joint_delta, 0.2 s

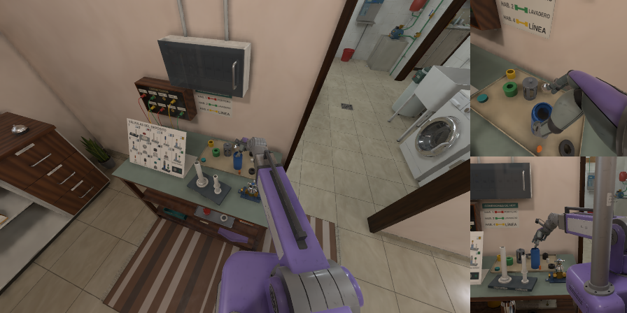R joints -12 85 53 14 -42 20, 692 201 165, 4 46 -89, 99 -11 -1, 73, tips 15 4 122, 24 92 122, 7 92 123, -9 31 79, -18 32 70. Torso joints 661. Base. Head 4 49. Camera 34 177 864, 65 4 -76, 7 -100 0

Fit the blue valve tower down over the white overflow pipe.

R500491500498510498500t500500500i500500500m500500500r500500499l501500501 B500500500
